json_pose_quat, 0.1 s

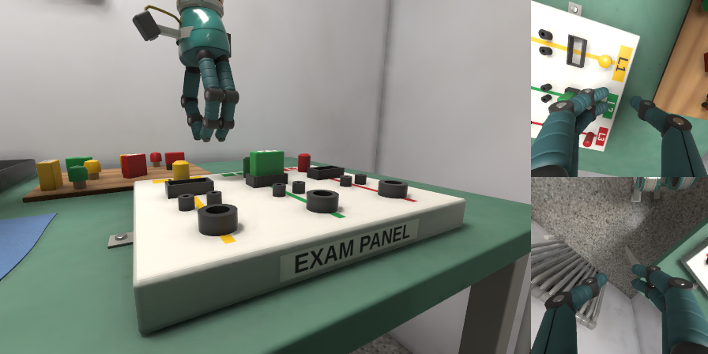R 429 -305 161, -1 2 -100, 1 100 2, 34, tips 0 -26 145, 12 25 146, -12 25 147. L 507 195 98, -1 0 -100, 58 81 -1, 29, tips 0 23 145, 12 -23 147, -12 -22 147. Base. Head 14 12. Camera 178 23 102, 95 24 -20, 25 -97 0
{"right": {"position": [0.429, -0.305, 0.161], "rotation": [0.003, -0.006, -1.000, -0.010], "gripper": 0.034, "thumb": [0.000, -0.026, 0.145], "index": [0.012, 0.025, 0.146], "middle": [-0.012, 0.025, 0.147]}, "left": {"position": [0.507, 0.195, 0.098], "rotation": [0.006, -0.306, -0.952, 0.001], "gripper": 0.029, "thumb": [0.000, 0.023, 0.145], "index": [0.012, -0.023, 0.147], "middle": [-0.012, -0.022, 0.147]}, "base": [0.000, 0.000, 0.000], "head": [0.249, 0.202]}

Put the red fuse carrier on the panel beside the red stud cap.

{"right": {"middle": [-0.012, 0.025, 0.146]}, "left": {"position": [0.520, 0.235, 0.099], "rotation": [0.006, -0.261, -0.965, -0.002], "thumb": [0.000, 0.024, 0.145], "middle": [-0.012, -0.023, 0.147]}, "head": [0.247, 0.202]}
